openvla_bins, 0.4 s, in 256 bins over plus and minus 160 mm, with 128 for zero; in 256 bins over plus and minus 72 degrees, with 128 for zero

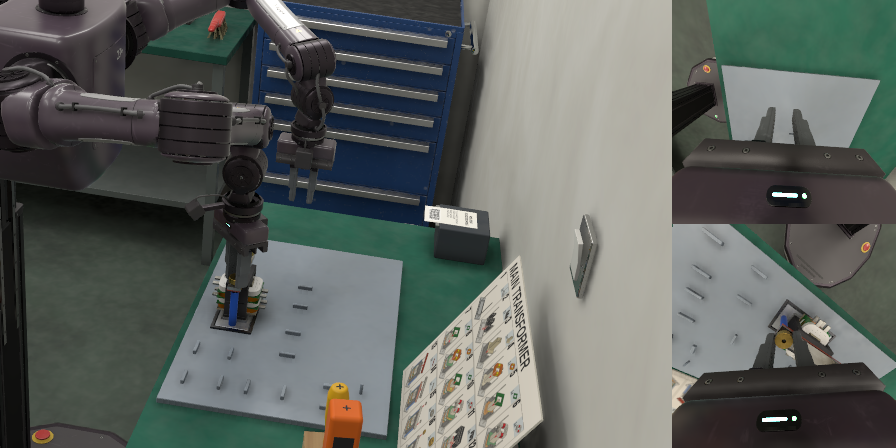R -174 91 1661, -12 88 46, -56 -44 70, 25. L -70 -58 1904, -12 88 46, 99 15 -4, 24. Base. Camera 975, 12 -88 -46

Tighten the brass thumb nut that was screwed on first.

128 129 128 125 146 138 0 128 128 128 128 128 128 56 128 128 128
